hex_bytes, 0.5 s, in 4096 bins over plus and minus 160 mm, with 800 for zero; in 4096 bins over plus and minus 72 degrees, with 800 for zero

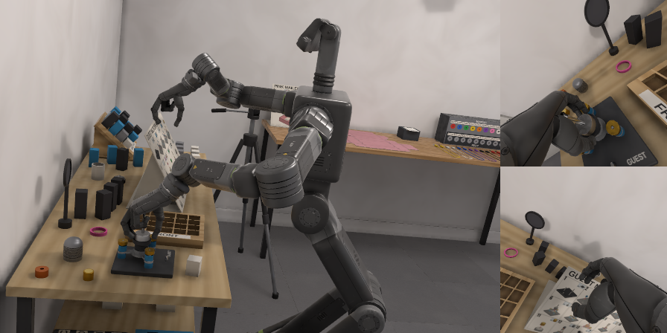R -225 377 1744, 0 100 0, -100 0 10, 45, tips 15 17 124, 24 77 125, 7 77 126, -10 40 66, -21 40 59. L -207 602 1327, 0 100 0, 99 0 11, 44, tips 15 -17 125, 24 -76 125, 6 -76 125, -10 -41 66, -22 -40 59. Base. Camera 690, 4 27 96, 99 -14 0

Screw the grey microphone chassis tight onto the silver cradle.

7FF8048028008008008908008008008008008008008008008008008008008008007FA8027FA80680C6218888008008008008008008008008008008008007FB80D80A800800800
